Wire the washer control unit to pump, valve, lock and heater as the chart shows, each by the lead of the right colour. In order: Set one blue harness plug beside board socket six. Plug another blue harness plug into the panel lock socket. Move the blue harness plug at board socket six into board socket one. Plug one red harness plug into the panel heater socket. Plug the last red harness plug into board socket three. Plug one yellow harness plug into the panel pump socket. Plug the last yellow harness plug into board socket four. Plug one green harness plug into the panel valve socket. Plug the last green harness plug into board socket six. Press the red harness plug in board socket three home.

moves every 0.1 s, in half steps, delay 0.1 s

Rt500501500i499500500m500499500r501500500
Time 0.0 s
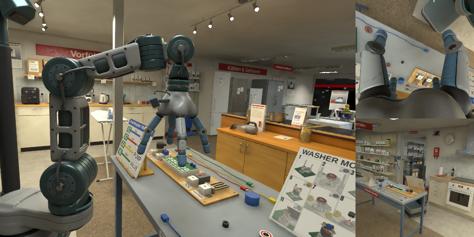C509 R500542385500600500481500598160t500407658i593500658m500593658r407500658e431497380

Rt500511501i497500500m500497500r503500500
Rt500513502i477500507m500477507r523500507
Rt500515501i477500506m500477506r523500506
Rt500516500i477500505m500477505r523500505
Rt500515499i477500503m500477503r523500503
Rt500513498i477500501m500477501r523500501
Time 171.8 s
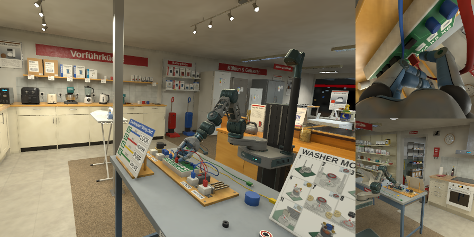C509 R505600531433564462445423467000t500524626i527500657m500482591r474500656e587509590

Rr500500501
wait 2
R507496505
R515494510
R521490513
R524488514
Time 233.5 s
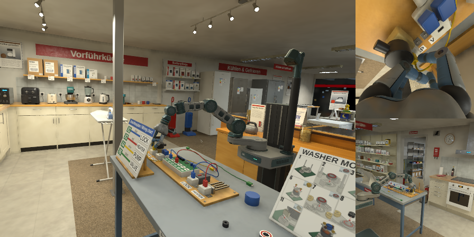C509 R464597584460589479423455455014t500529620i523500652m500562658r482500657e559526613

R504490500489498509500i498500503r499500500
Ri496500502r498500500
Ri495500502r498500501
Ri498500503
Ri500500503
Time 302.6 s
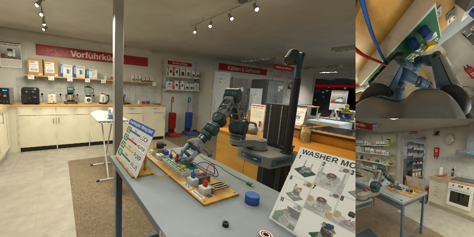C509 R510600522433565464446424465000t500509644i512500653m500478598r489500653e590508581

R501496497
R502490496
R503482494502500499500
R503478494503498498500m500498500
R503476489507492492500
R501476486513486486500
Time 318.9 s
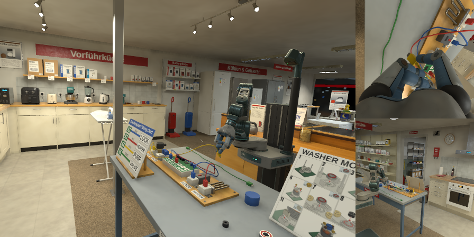C509 R560585529456585472414451487000t500521629i517500655m500481596r484500655e618498604

R423466494506472554500
R423466494505476548500
R423468494504480539500
R418470494502486527500
R417474492501490518500
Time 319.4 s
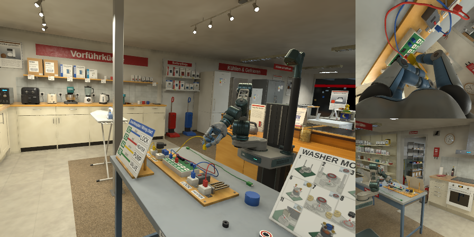C509 R540576527434566464442424469000t500521629i517500655m500481596r484500655e616497602

R415482489
R416488486
R415498485498500501500
R417510484
R426530485
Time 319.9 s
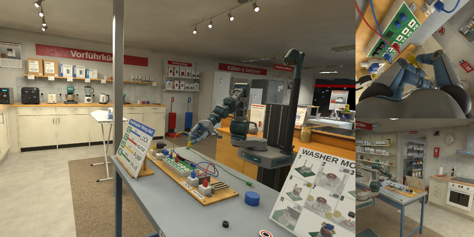C509 R518573524432563463446422468000t500521629i517500655m500481596r484500655e605499594

R441548486
R464562491
R482566497
R494562501
R498552504
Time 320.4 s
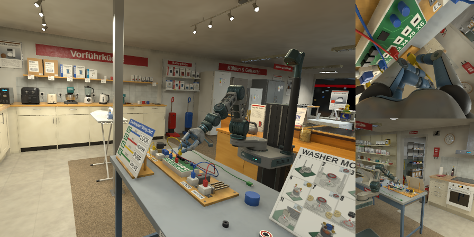C509 R509588522432563462446422468000t500521629i517500655m500481596r484500655e595503585

R500540504
R500530504
R500518504
hold
hold
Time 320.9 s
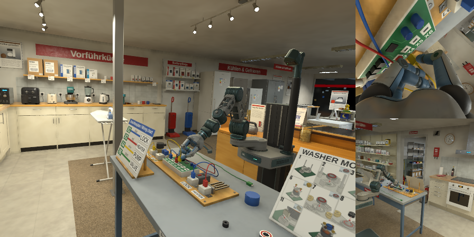C509 R509594523432563462446422468000t500521629i517500655m500481596r484500655e593505583

hold
hold
hold
hold
hold
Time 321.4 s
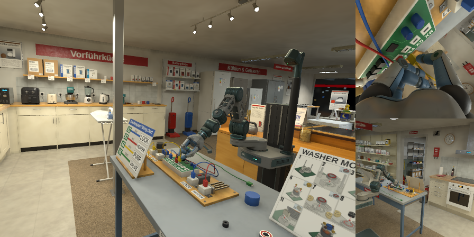C509 R509594523432563462446422468000t500521629i517500655m500481596r484500655e593505583

hold
hold
hold
hold
hold
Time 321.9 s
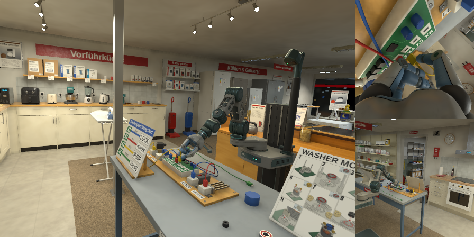C509 R509594523432563462446422468000t500521629i517500655m500481596r484500655e593505583

hold
hold
hold
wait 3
R502502499499498498500
R504504500496494498500
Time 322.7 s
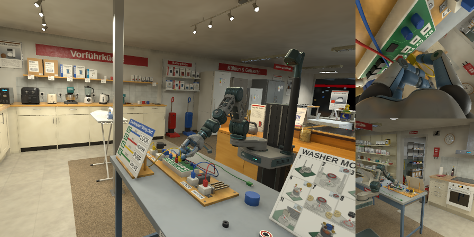C509 R509594522432563462446422468000t500521629i517500655m500481596r484500655e593505583

R504506500
R502506499
R501508497
R500510500
R499510503
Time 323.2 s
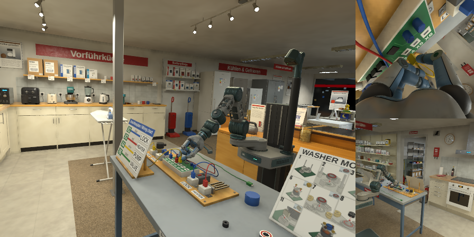C509 R510596522434563459446422468000t500521629i517500655m500481596r484500655e591506584

R500510500
R499510498
R499512498
hold
hold
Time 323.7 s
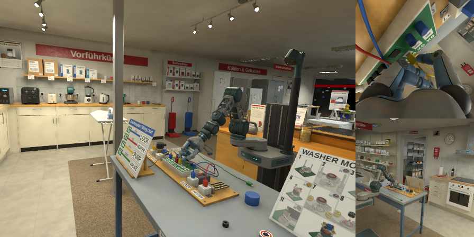C509 R510598522433562459446422468000t500521629i517500655m500481596r484500654e591506583

hold
R500510500
R499512498
R499514498
R499514498
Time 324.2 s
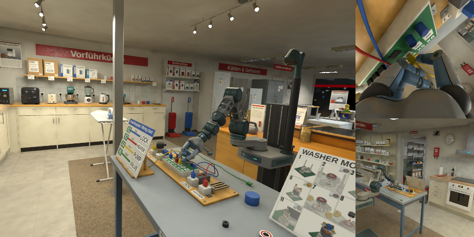C509 R510598522433562459447422468000t500521629i518500655m500481596r484500654e591506582

hold
R498514501
hold
hold
R497516499
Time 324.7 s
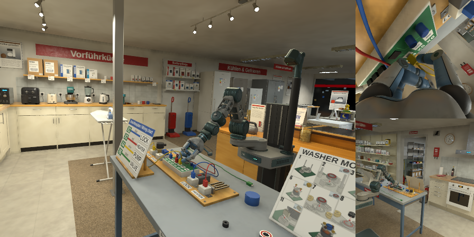C509 R510598522433562459447422468000t500521629i518500655m500481596r485500654e590507582

R499516498
Rr516500491
hold
hold
R498514501
R498514504
